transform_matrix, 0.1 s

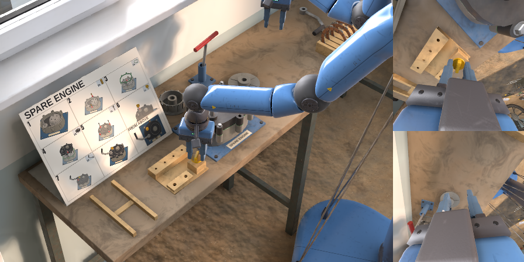R 440 -355 187, 0 0 -100, -100 0 0, 41. L 570 187 63, 0 0 -100, -100 -5 0, 28. Base. Camera 245 1430 1402, 18 -70 -70, -97 -25 0
right matrix: -0.002 -1.000 0.000 0.440 -1.000 0.002 0.001 -0.355 -0.001 0.000 -1.000 0.187; gripper: 0.041
left matrix: 0.047 -0.999 0.004 0.570 -0.999 -0.047 0.000 0.187 0.000 -0.004 -1.000 0.063; gripper: 0.028
base: 0.000 0.000 0.000

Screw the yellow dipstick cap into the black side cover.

right matrix: -0.002 -1.000 0.000 0.439 -1.000 0.002 0.002 -0.355 -0.002 0.000 -1.000 0.187
left matrix: 0.047 -0.999 0.005 0.570 -0.999 -0.047 0.000 0.187 0.000 -0.006 -1.000 0.063
